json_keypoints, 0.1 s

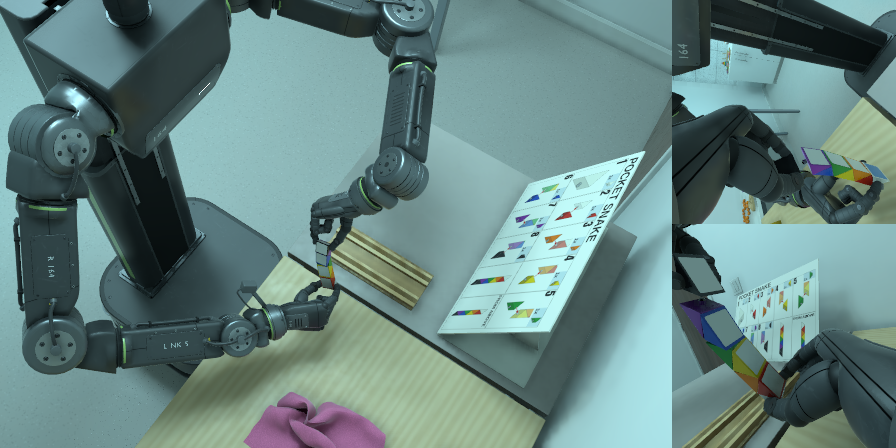R 466 -44 92, -6 91 -42, 94 19 28, 10, tips 13 23 104, 13 53 105, 5 38 53, -9 36 47, -18 35 43. L 436 -22 212, 15 -54 -83, 99 16 7, 10, tips 13 -24 104, 13 -54 105, 5 -38 53, -8 -35 47, -18 -35 43. Base. Camera 700 -488 1292, -22 41 -88, 83 55 5
{"right": {"points": [472.4, -153.1, 142.0, 451.5, -47.0, 87.9, 479.9, -41.4, 96.3], "thumb": [12.9, 22.9, 104.2], "index": [13.1, 53.5, 105.5], "middle": [5.4, 37.7, 52.6], "ring": [-8.7, 35.7, 46.7], "little": [-18.3, 35.2, 43.0]}, "left": {"points": [418.2, 42.7, 311.1, 450.2, -19.6, 212.6, 421.0, -24.2, 210.5], "thumb": [12.8, -23.5, 104.2], "index": [12.6, -53.9, 105.3], "middle": [5.3, -37.7, 52.9], "ring": [-8.4, -35.2, 47.0], "little": [-18.2, -35.1, 42.8]}, "base": [0.0, 0.0, 0.000]}

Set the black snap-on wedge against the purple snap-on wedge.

{"right": {"points": [472.4, -153.1, 142.3, 456.2, -46.1, 89.5, 475.0, -42.4, 95.0], "thumb": [14.8, 36.9, 100.1], "index": [15.1, 39.7, 100.9], "ring": [-9.0, 35.1, 47.0], "little": [-18.0, 35.2, 43.1]}, "left": {"points": [416.7, 43.3, 310.6, 444.1, -19.6, 211.7, 424.4, -22.6, 210.2], "thumb": [13.9, -38.1, 99.6], "index": [14.6, -39.6, 100.8], "middle": [5.3, -37.3, 53.2], "ring": [-8.7, -35.0, 47.1], "little": [-17.7, -34.3, 43.5]}, "base": [0.1, 0.2, 0.000]}
